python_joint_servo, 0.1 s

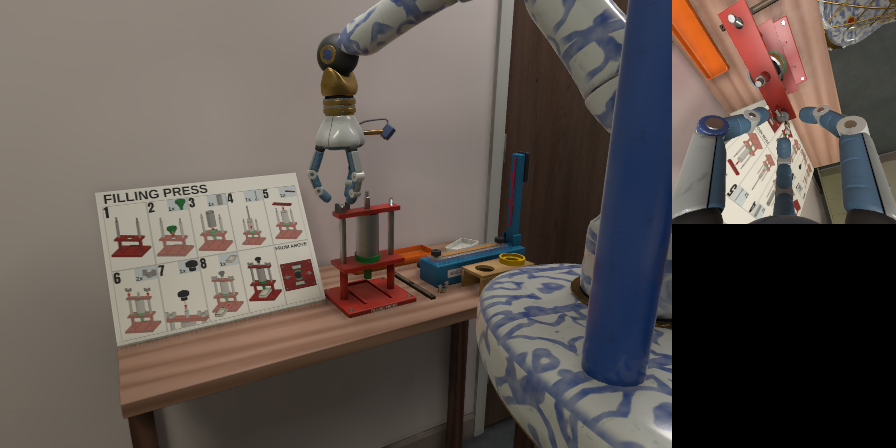R joints -13 34 30 88 -19 63 -93, 476 284 951, 0 -1 -100, -77 64 0, 41, tips 0 -28 146, 25 14 146, -24 14 146. Torso joints 494. Base. Camera -376 473 1137, 94 -19 -27, -21 -98 -3
arm.servo_j([-0.235, 0.587, 0.528, 1.537, -0.323, 1.108, -1.616])
arm.gripper.move(0.041)
arm.move_thumb(0.000, -0.028, 0.146)
arm.move_index(0.025, 0.014, 0.146)
arm.move_middle(-0.024, 0.014, 0.146)
torso.move(0.494)
base.move(0.000, 0.000, 0.000)

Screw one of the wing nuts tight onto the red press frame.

arm.servo_j([-0.230, 0.602, 0.535, 1.540, -0.337, 1.095, -1.659])
arm.gripper.move(0.033)
arm.move_thumb(0.000, -0.025, 0.146)
arm.move_index(0.022, 0.012, 0.146)
arm.move_middle(-0.021, 0.012, 0.146)
